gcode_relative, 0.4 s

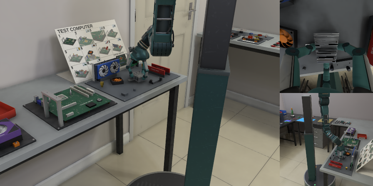R 244 -294 31, 0 1 -100, -95 -32 0, 62, tips 0 -40 152, 34 20 152, -33 19 152. Base. Camera -83 1042 579, 21 -88 -43, -97 -25 2

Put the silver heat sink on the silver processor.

G91 G1 X0.0 Y-0.1 Z12.6 A0.0 B0.0 C0.0 S46.9
M100 (middle) -1.0 -0.2 0.6
